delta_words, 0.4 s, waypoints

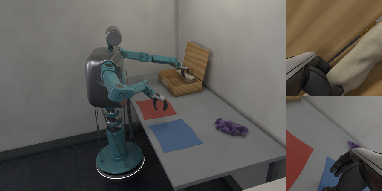R 52 850 1483, 0 100 0, 100 0 1, 36, tips 15 21 124, 21 72 126, 4 72 126. L 343 885 2132, 13 99 5, -92 14 -36, 6, tips 15 -34 123, 21 -54 125, 4 -55 125. Base. Camera 963, -4 44 90, 100 8 0

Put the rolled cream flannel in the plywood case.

R right 0t500500500i500500500m500500500 L left 12 down 29 near 3 tipleft 2 close 6t501489497i500507497m500504498
